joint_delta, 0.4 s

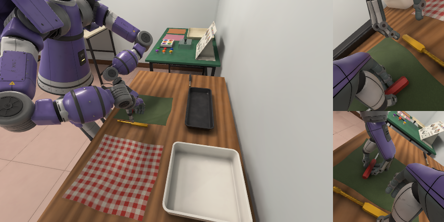R joints 45 58 -53 112 85 -57 -50, 350 -155 872, 0 0 -100, 8 100 0, 47, tips 15 16 124, 21 78 125, 4 78 126, -12 79 122. L joints 78 13 -121 118 12 -91 117, 285 -39 815, 0 0 -100, -99 12 0, 13, tips 16 -34 123, 23 -63 125, 5 -61 124, -12 -59 121. Torso joints 497. Base. Camera 604 -685 1395, -13 74 -66, 98 17 0

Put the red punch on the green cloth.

R492497498491495510495490t500505500i500495500m500494499r500495500 L501500501502501498500494t499505501i496493500m499487501r499485501 B500500500
